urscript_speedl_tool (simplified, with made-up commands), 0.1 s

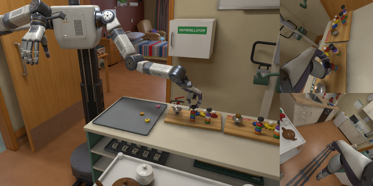R -429 192 867, 0 100 0, -4 0 -100, 96, tips 15 -12 123, 21 106 124, 4 106 125, -13 107 122, -28 104 102. L 295 520 1035, -1 100 0, -96 -1 -27, 20, tips 16 -30 124, 24 -65 125, 6 -66 125, -9 -40 59, -21 -39 54. Base. Camera 640, -1 39 92, 100 2 0

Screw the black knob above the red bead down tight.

right: speedl(in_tool([0.000, 0.000, 0.000, 0.00, 0.00, 0.00]), a=5)
right: rq_move(0)
right: set_thumb([0.000, 0.000, 0.000])
right: set_index([0.000, 0.000, 0.000])
right: set_middle([0.000, 0.000, 0.000])
right: set_ring([0.000, 0.000, 0.000])
right: set_little([0.000, 0.000, 0.000])
left: speedl(in_tool([0.000, 0.000, 0.000, 0.02, 0.02, 1.79]), a=5)
left: rq_move(241)
left: set_thumb([0.003, -0.011, -0.005])
left: set_index([-0.009, 0.013, 0.006])
left: set_middle([0.000, 0.000, 0.000])
left: set_ring([0.001, -0.009, -0.012])
left: set_little([-0.001, -0.010, -0.006])
set_base([0.000, 0.000, 0.00])
